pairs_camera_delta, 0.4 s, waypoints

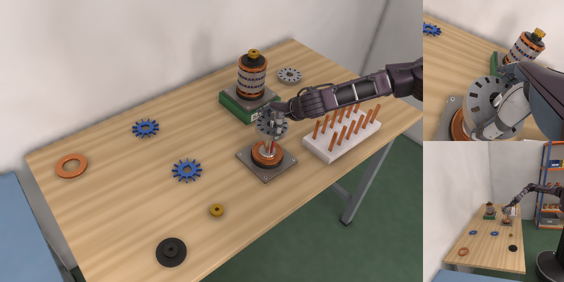R 174 -45 1054, -25 68 69, -29 -74 61, 81, tips 12 -9 103, 23 103 97, 3 96 103, -11 95 100, -26 104 71. Base. Camera 891, 0 -69 -72

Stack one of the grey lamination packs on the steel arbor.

position x=+1 y=+3 z=+3 rotation rx=+0.4 ry=+0.2 rz=+0.1 grip=-1 thumb thumb_x=+0 thumb_y=+32 thumb_z=+1 index index_x=+0 index_y=+1 index_z=-1 middle middle_x=+2 middle_y=-21 middle_z=+2 ring ring_x=+2 ring_y=-11 ring_z=+3 little little_x=+0 little_y=+0 little_z=+0 | base forward=+0 left=+0 turn_left=+0.0
